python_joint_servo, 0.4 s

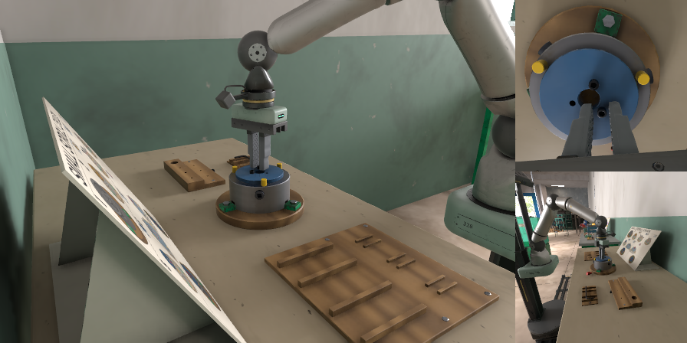R joints 22 31 -8 87 4 62 -51, 541 -262 100, 0 0 -100, 34 -94 0, 16. Torso joints 450. Camera 905 367 348, -47 -82 -35, -86 50 -2
arm.servo_j([0.384, 0.544, -0.138, 1.512, 0.078, 1.087, -0.889])
arm.gripper.move(0.016)
torso.move(0.450)

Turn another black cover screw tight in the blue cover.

arm.servo_j([0.529, 0.542, 0.067, 1.512, -0.039, 1.085, -1.716])
